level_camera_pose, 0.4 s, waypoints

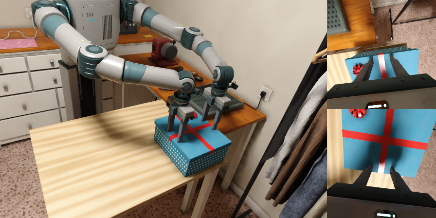R 126 632 750, 0 100 0, 53 0 -85, 66. L 297 632 857, 0 100 0, 53 0 -85, 63. Base. Camera 765, 7 56 83, 99 -12 0
R531658437500600500553500415066 L574658464500600500553500415063 B500500500

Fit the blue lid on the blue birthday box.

R531656437500600500553500415066 L574655464500600500553500415066
